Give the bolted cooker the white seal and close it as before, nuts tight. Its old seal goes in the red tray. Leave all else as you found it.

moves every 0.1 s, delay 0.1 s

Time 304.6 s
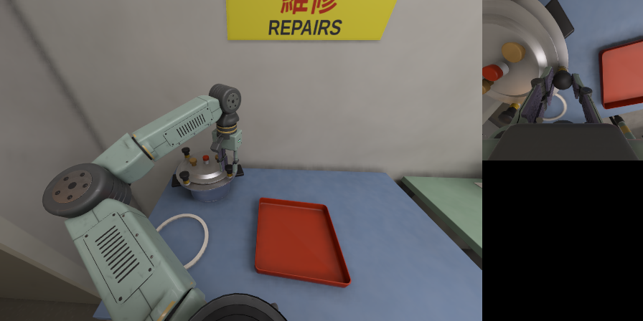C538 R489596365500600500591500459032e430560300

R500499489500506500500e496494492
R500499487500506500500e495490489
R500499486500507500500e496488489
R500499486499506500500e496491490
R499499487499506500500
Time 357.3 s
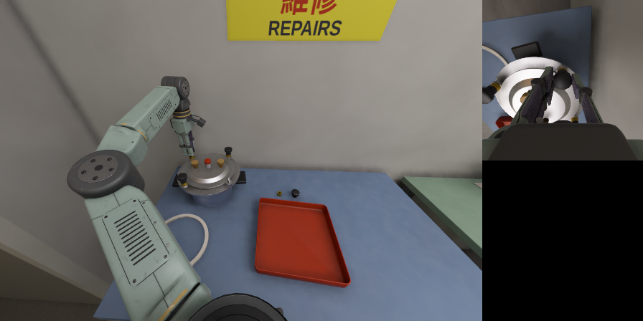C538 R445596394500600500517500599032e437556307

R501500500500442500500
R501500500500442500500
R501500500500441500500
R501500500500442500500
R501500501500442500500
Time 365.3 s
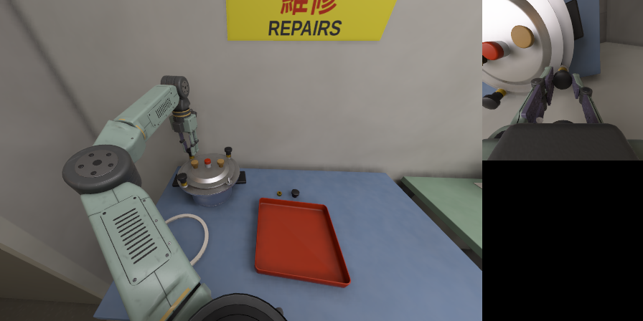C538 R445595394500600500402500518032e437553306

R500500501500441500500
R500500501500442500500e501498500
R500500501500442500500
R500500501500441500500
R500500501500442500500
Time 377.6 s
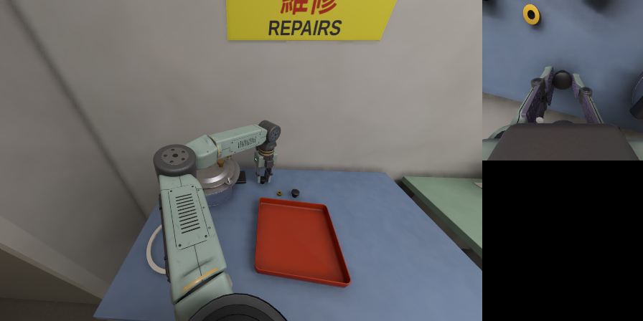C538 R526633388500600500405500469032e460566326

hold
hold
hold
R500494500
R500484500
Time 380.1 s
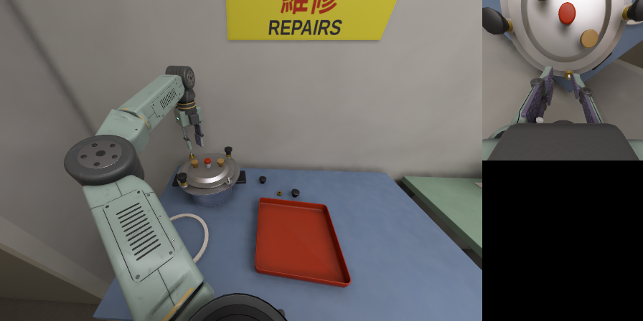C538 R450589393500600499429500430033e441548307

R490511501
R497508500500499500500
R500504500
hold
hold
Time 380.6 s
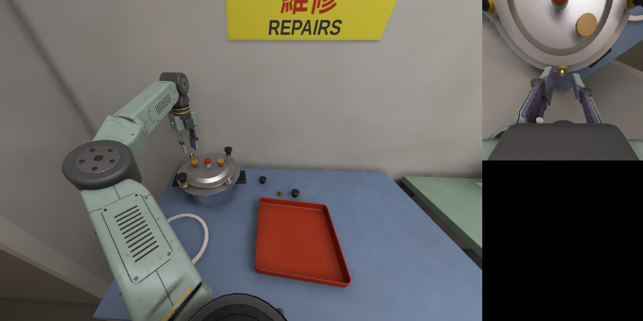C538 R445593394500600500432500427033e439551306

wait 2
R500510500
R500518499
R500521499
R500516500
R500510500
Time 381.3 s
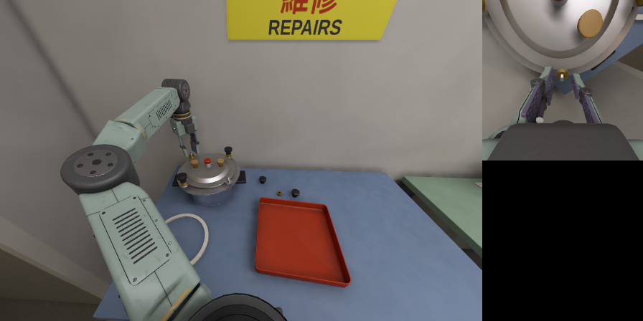C538 R445598393500600500432500427033e437553305

R500507500
hold
hold
hold
R500500500500500500481
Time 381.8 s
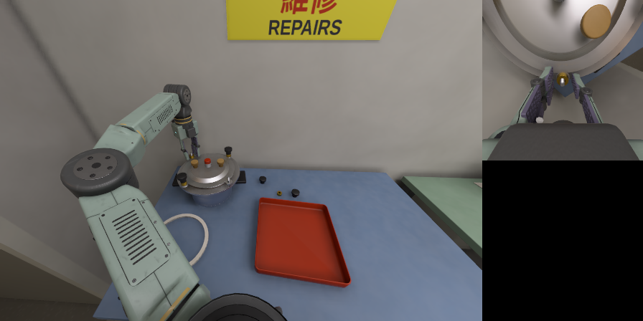C538 R446602394500600500432500427033e436555305

hold
hold
hold
hold
hold
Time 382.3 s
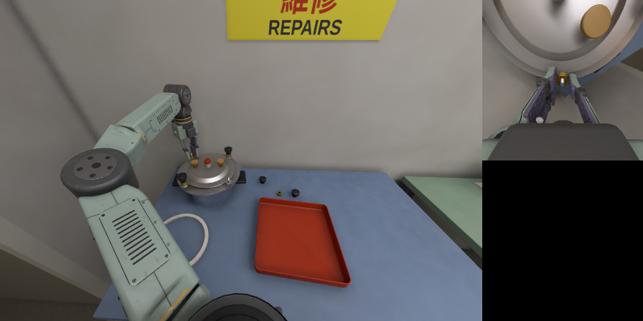C538 R446602394500600500432500427020e436555305

R500500500500500500493
R500500500500500500504
hold
hold
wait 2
R500493500
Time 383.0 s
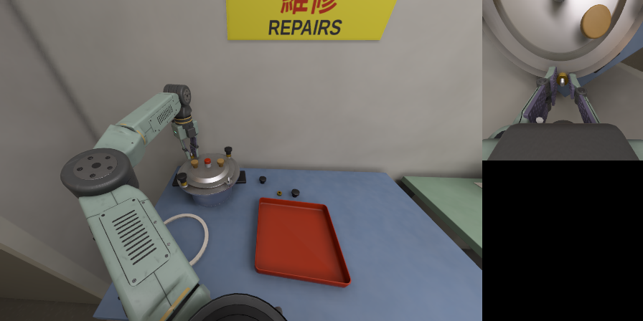C538 R446602394500600500432500427020e436555305

R500486500
R500478500
R501475500500502500500
R506475499500516500500
R514479496500532500500
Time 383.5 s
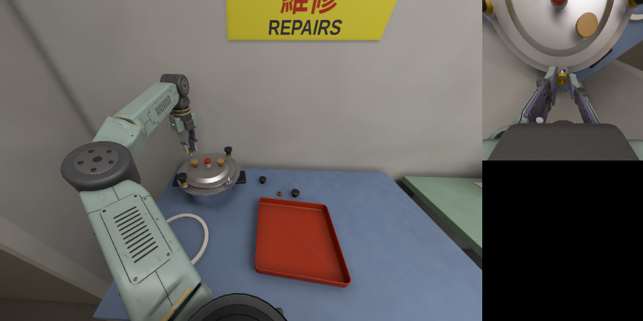C538 R446593394500600500429500429020e438551306

R527486493500543500500
R541490489500549500500
R553496486500552500500
R559498484500552500500
R562500483499551499500
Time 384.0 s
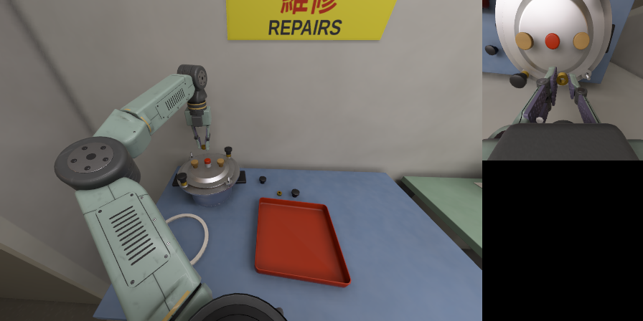C538 R465587389499600501400499503020e439548305

R563500483499551499500
R561501484499550500500
R562500484500551500500
R562500483499551499500
R559501484499550499500
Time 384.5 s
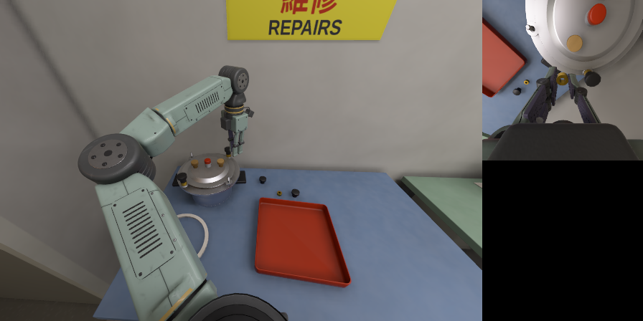C538 R497587380499600501441499581019e443550310

R554504486499551499500
R545510488500550500500
R538523490500552500500e512508512
R530537492500551499500e507514510
R521549494499550499500
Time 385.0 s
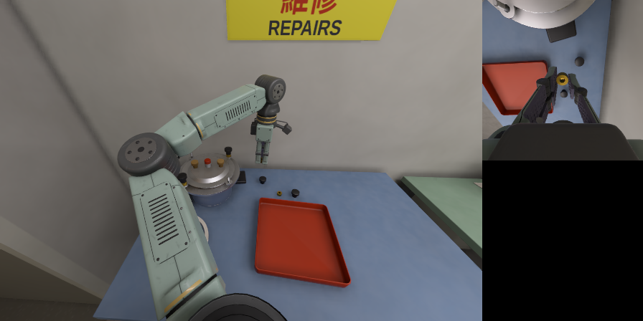C538 R521594373499600500529500596019e452554319

R513559496499551499500
R507564498500552500500
R503561499500548500500
R501553499500537500500
R500541500500522500500
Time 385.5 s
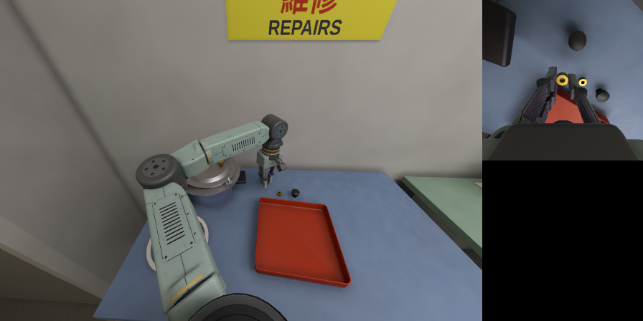C538 R527624372499600499592501540019e452570323

R500527500500510500500
R500518500
R500510500
R500507500
hold
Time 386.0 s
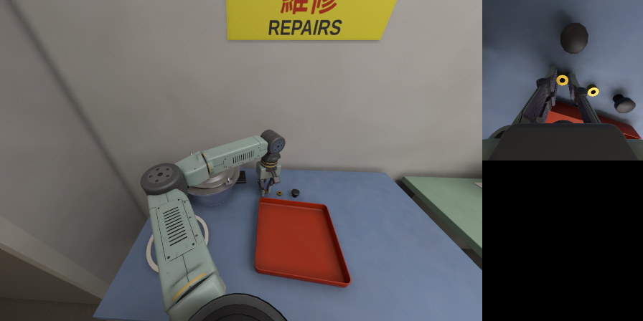C538 R527635372499600500596501527019e451578323

hold
R500501500500500500510
hold
hold
hold
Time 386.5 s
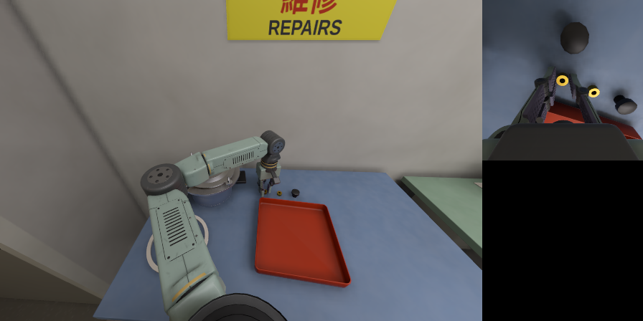C538 R527636372499600500596501527027e451578323

R500498500
R500489500
R500477500500500500516
R500462500500503500500
R500449501500506500500
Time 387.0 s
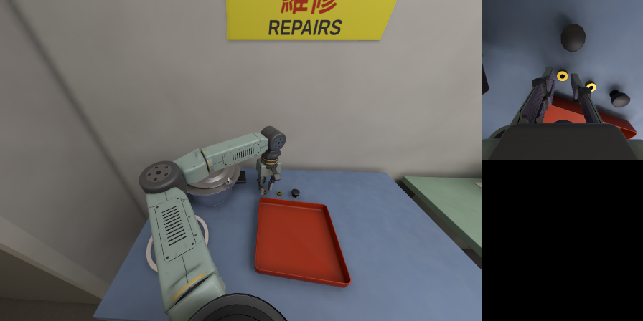C538 R527630372499600500596501526031e451576323

R499440501500508500500
R498434501500509500500e506457495
R493433504500509500500e506455492
R488435507500509500500
R480447512500509500500
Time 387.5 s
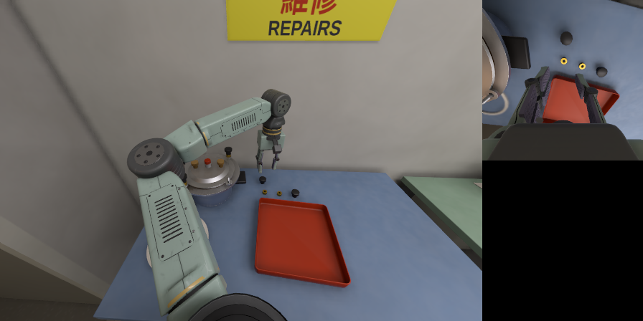C538 R525598373500600500599500512046e454558321

R473461517500509500500
R463478523500508500500
R455491527500508500500
R449500531500509500500
R444502533500509501500
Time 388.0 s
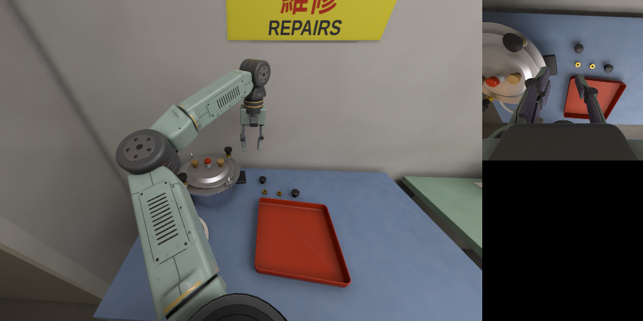C538 R510583382501600500600499498046e453552318

R450505529500509501500
R460508524500508501500
R474512516501507501500
R487513509501506501500
R494511504
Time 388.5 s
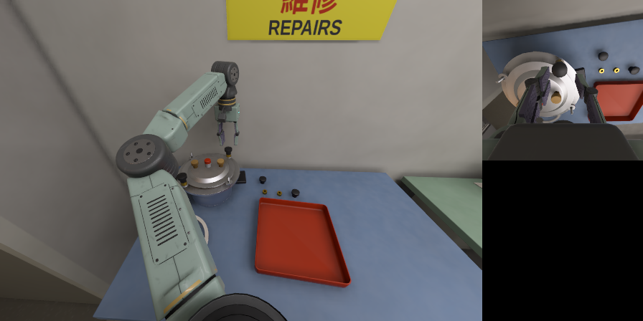C538 R487586396500600500598500482046e452554318

R499506501
R500503500
hold
hold
hold
R501507500500505500500
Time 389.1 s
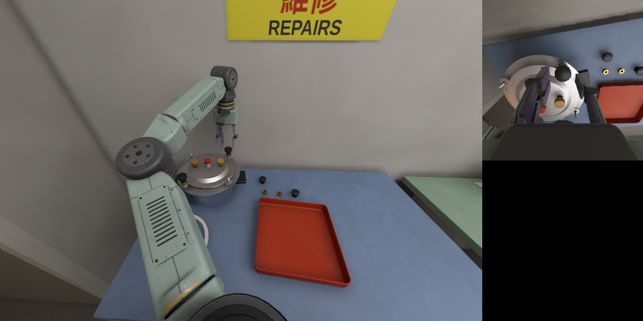C538 R486589396500600500598500480046e451556318

R501514500500509500500
R500516500500508500500
R499512500
R500508500
R500506500
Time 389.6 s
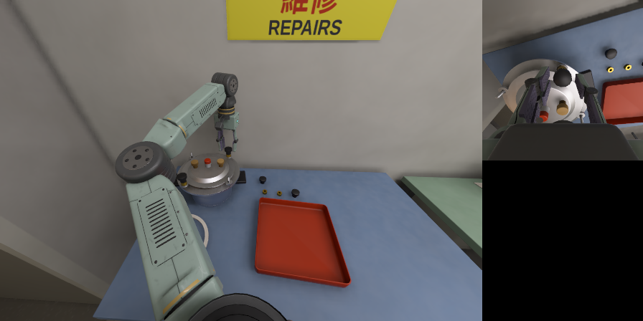C538 R486594396500600500596500470046e449559318

hold
hold
R500500500500501499477
hold
R500500500500500500500
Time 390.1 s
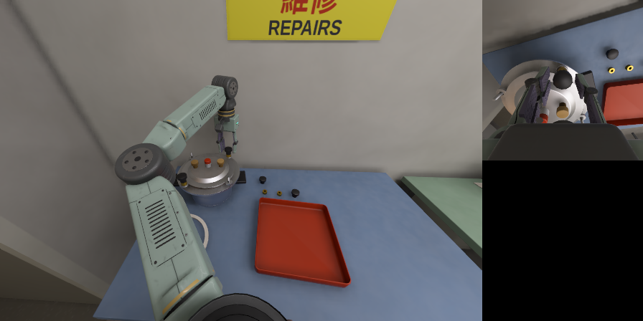C538 R486596396500600500595500470044e448560318

hold
hold
hold
hold
hold
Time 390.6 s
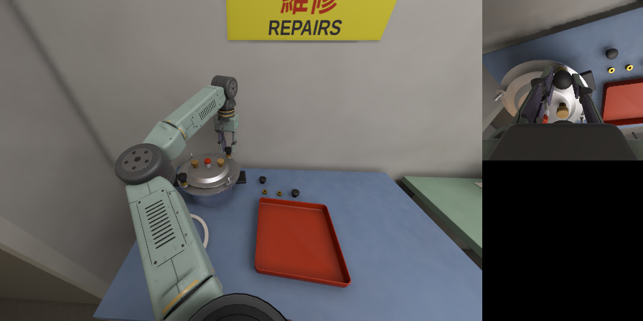C538 R486596396500600500595500470032e448560318

hold
hold
R500500500500477500500
R500500500500454500500
R500500500500443500500
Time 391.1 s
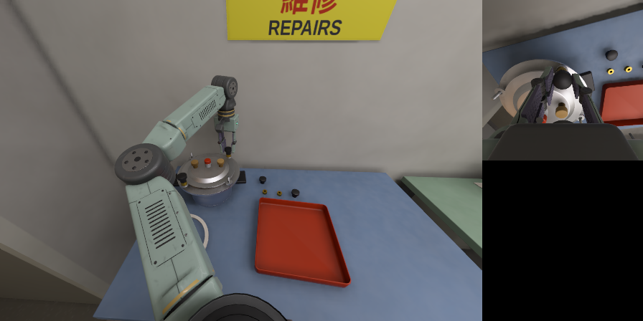C538 R486596396500600500598500481032e448560318

R500500500500441500500
R500500500500441500500
R500500500500441500500
R500500500500441500500
R500500500500441500500
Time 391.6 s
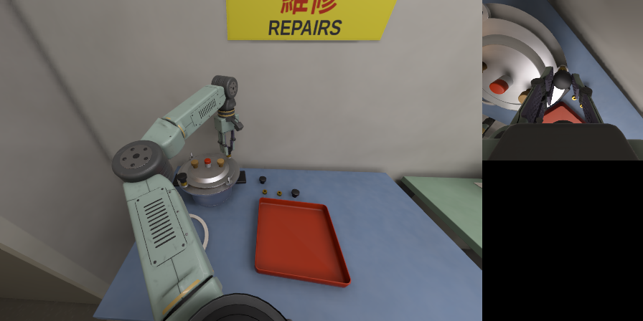C538 R486596396500600500567500574032e449557317

R500500500500442500500
R500500500500441500500
R500500500500440500500
R500500500500442500500
R500500500500442500500
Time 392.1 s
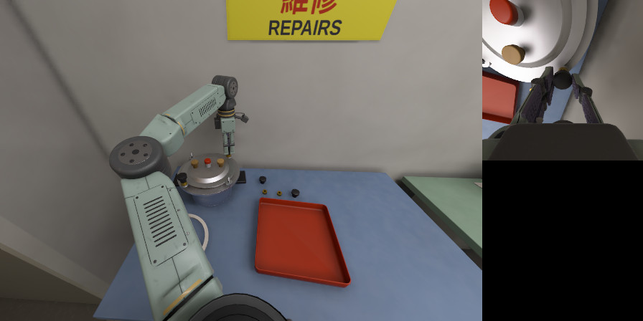C538 R486596396500600500479500598032e449554316

R500500500500441500500
R500500500500441500500
R500500500500442500500
R500500500500441500500
R500500500500442500500
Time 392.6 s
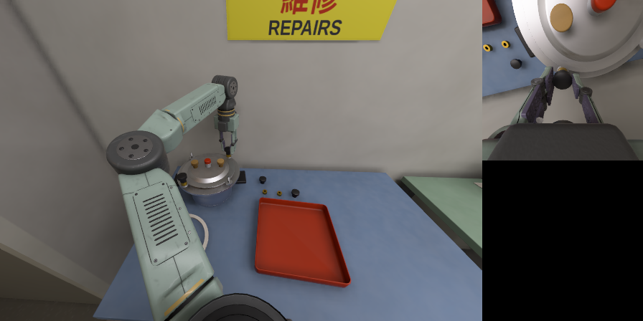C538 R486596396500600500402500521032e450551315

R500500500500441500500
R500500500500441500500
R500500500500441500500
R500500500500441500500
R501500500500442500500e500499500
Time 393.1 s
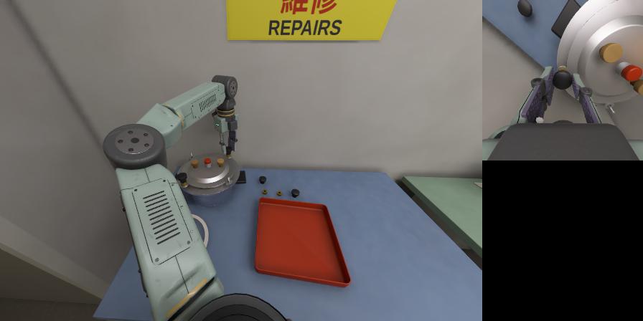C538 R486596396500600500433500426032e451546314

R501500500500441500500
R500500500500440500500e500498499
R500500500500441500500e499503501
R500500500500441500500
R500500500500446500500
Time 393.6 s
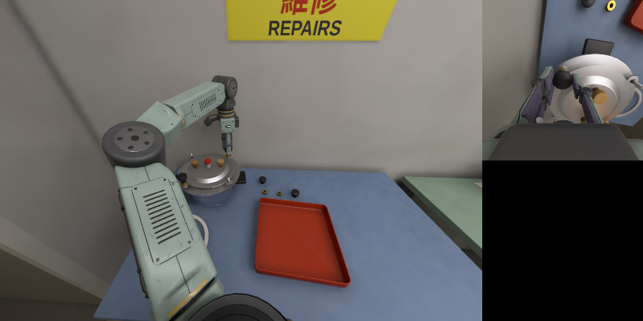C538 R486596396500600500530500405032e451546314

R500500500500465500500
R500500500500485500500
hold
hold
R500500500500500500510
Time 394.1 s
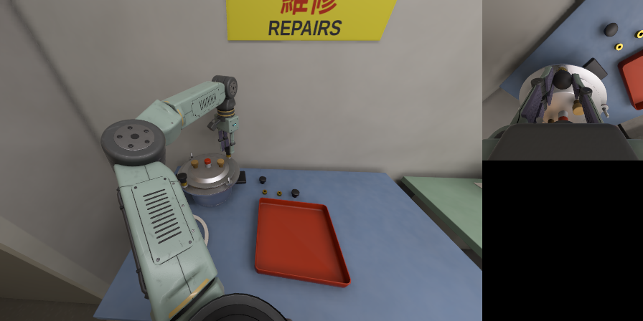C538 R486596396500600500574500433032e451544313

R500500500500500500509
hold
hold
R500500500500504500500
R500500500500523500500
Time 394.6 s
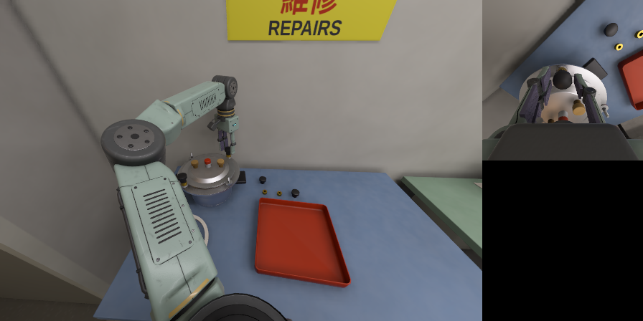C538 R486596396500600500574500433041e451544313

R500500500500545500500
R500500501500557500500
R500500500500559500500
R500501500500559500500
R500500500500558500500
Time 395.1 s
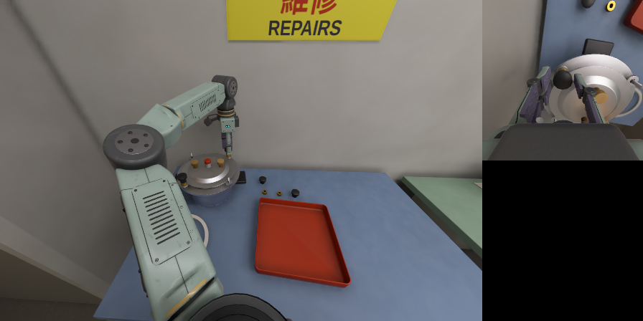C538 R486596396500600500520500402041e450547314

R500500500500559500500
R500500500500558500500
R500500500500559500500
R500500500500559500500
R500500500500559500500
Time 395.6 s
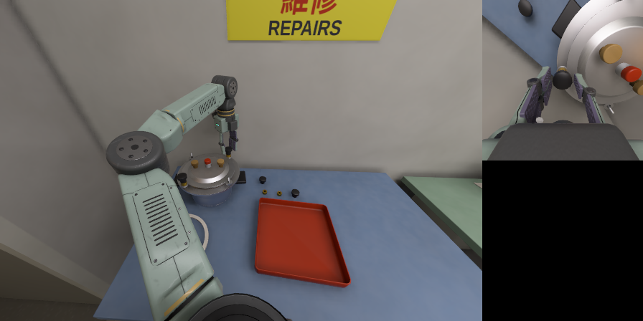C538 R486596396500600500419500441041e449552316

R500500500500559500500
R500500500500558500500
R500501500500559500500
R500500500500559500500
R500500500500559500500
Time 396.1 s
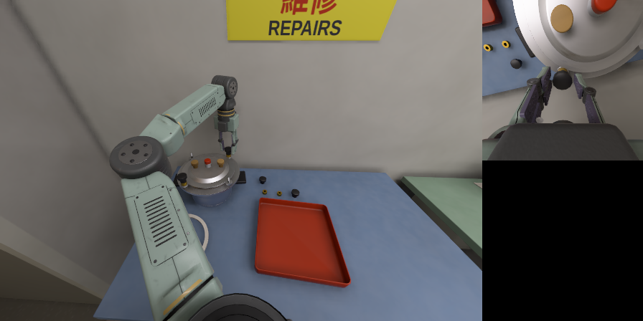C538 R486596396500600500408500540041e449555317

R501500500500558500500
R501500500500559500500
R500500500500558500500
R500500500500558500500
R500500500500559500500e500497499
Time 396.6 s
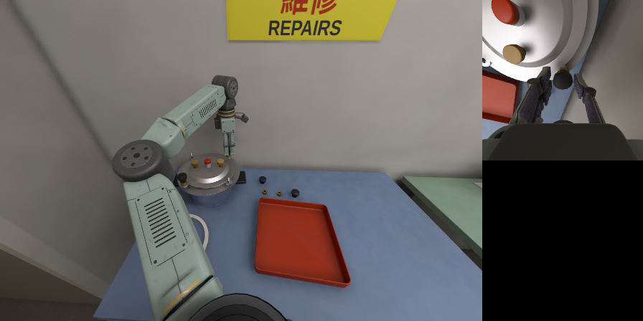C538 R486596396500600500489500599041e449557317

R500501500500559500500
R499500500500559500500
R500500501500555500500
R500500501500536500500
R500500500499514500500
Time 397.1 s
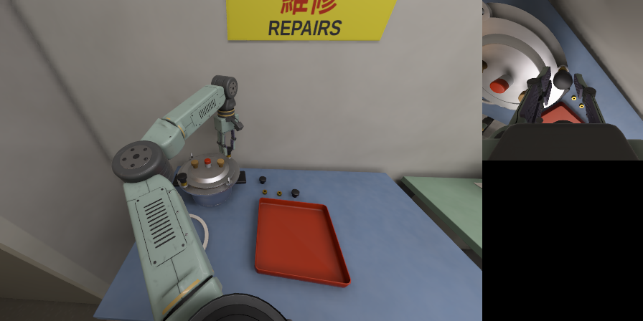C538 R486596396500600500580500561041e449558317

hold
R500500500500500500482
hold
hold
hold
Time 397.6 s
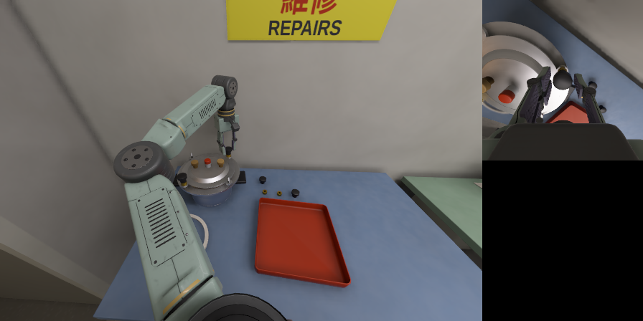C538 R486596396500600500586500550041e449558318

hold
hold
hold
hold
hold
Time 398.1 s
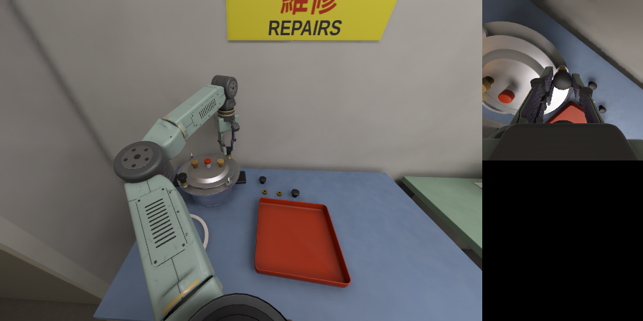C538 R486596397500600500586500550033e449558318

hold
hold
hold
R500500499500496500500
R500500499500477500500
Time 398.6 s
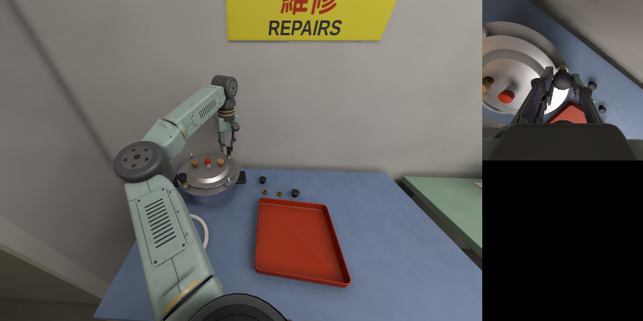C538 R486596397500600500586500551032e449558318

R500500500500455500500
R500500500500443500500
R500500500500441500500
R501500500500441500500
R501500500500442500500
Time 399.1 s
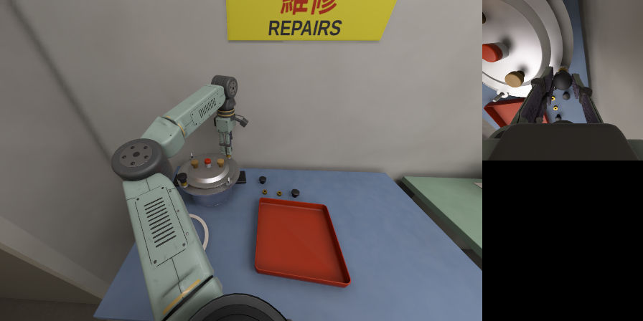C538 R486596396500600500530500595032e449556317

R501500500500442500500
R501500500500441500500
R501500500500443500500
R501500500500442500500
R501500501500440500500
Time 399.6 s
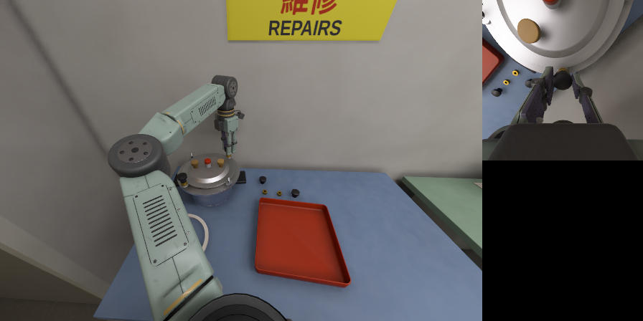C538 R486596396500600500426500567032e449553316

R501500501500442500500
R500500501500442500500
R500500501500442500500
R500500501500441500500
R500500501500441500500
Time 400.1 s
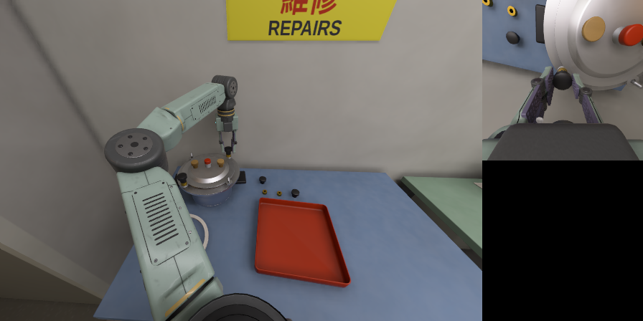C538 R486596396500600500404500470032e450549315

R500500501500440500500
R500500501500441500500
R500500501500441500500e501499500
R500500501500441500500
R500500501500442500500
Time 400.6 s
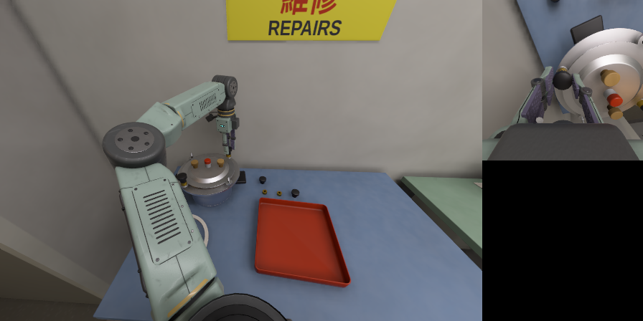C538 R486595396500600500478500402032e451546314

R499500500500441500500e501494498
R499500500500442500500
R499500500500445500500
R499500500500465500500
R500500500500485500500
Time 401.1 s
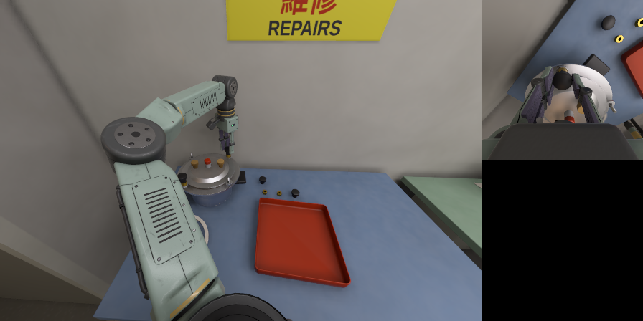C538 R486596396500600500570500429032e452543313

hold
hold
R499500500500500500510
R499500500500500500509
hold
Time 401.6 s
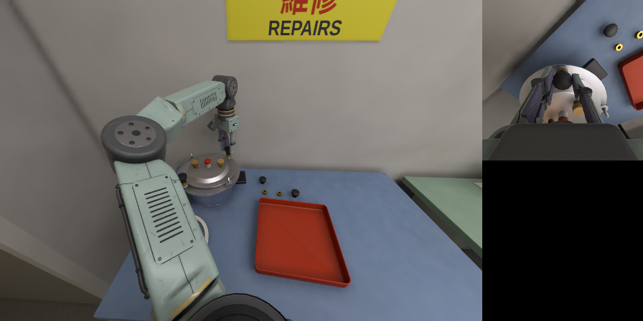C538 R486596396500600500574500433033e452542313

hold
R501500500500504500500
R501500500500523500500
R500500500500545500500
R500500500500557500500
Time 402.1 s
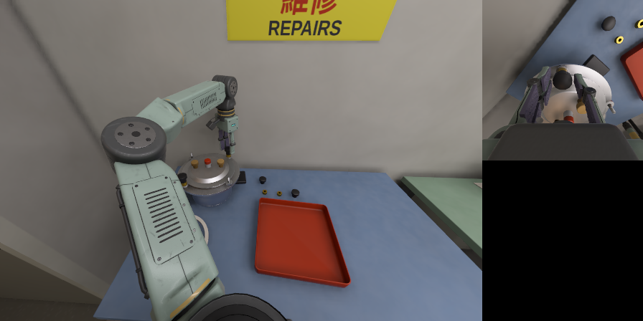C538 R486596396500600500559500419041e452543313

R500500500500559500500
R500500500500558500500
R499500500500558500500
R500500500500559500500
R500500500500558500500
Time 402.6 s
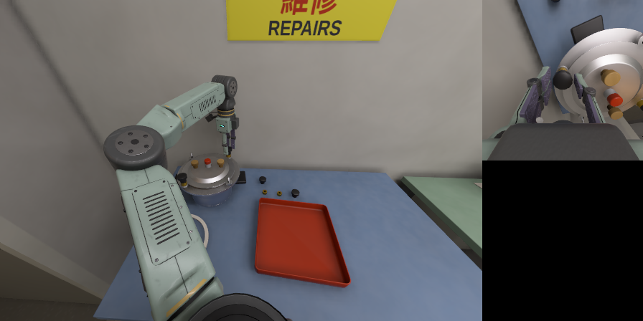C538 R486596396500600500459500409041e450548314

R500500500500559500500
R500500500500559500500
R500500500500559500500
R500501500500559500500
R500501500501560500500
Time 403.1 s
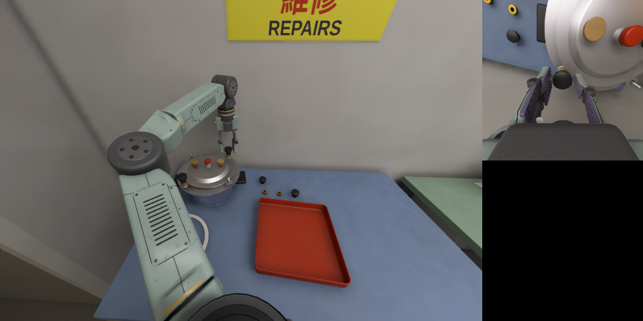C538 R486595396500600500402500478041e450552316

R501500500501558500500
R500500500500558500500
R500500500500558500500
R500500500500559500500
R500500500500558500500
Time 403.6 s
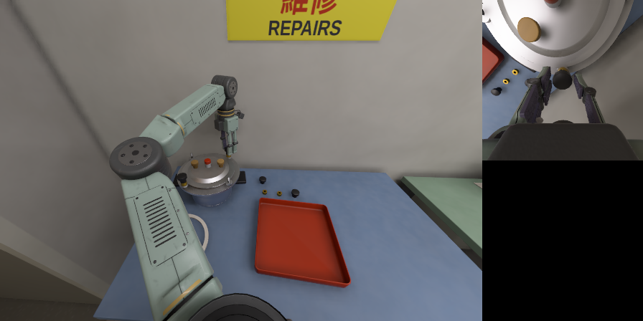C538 R486596396500600500441500581041e449555316

R500500500500558500500
R500500500500558500500
R500500500500559500500
R500500500500559500500
R500500500500559500500e501497500
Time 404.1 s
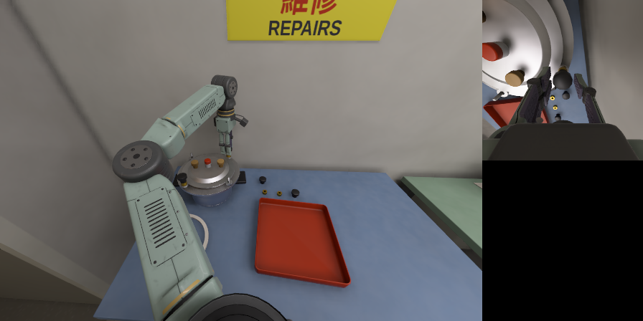C538 R486596396500600500540500592041e449558317

R500500500500554500500
R500500500500536500500
R500500500500514500500
hold
R500500500500500500482
